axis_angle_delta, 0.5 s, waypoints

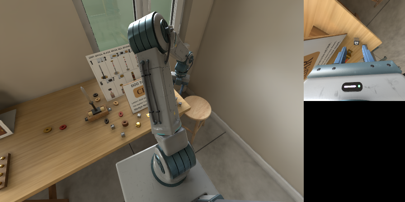R 407 -247 78, -13 13 -98, -67 -74 -1, 46. Camera -8 118 667, 55 -26 -79, -42 -91 0

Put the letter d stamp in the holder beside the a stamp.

position: -0.2 -0.5 -1.6; rotation: 0.08 0.13 -0.99 7.6
